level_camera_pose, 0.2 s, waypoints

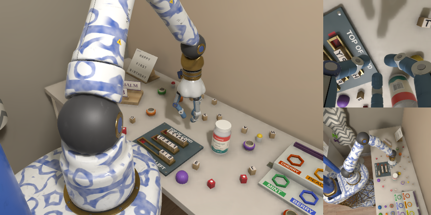R 101 548 756, 3 100 -1, 98 -3 -18, 26, tips 0 -21 147, 19 10 147, -18 11 146. Base. Camera 1361, 0 56 83, 100 0 0
R525637439503600499598497482026t500500500i500500500m500500500 B500500500

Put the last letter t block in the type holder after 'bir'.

R533638450501600500600499505026t500501500m499499501
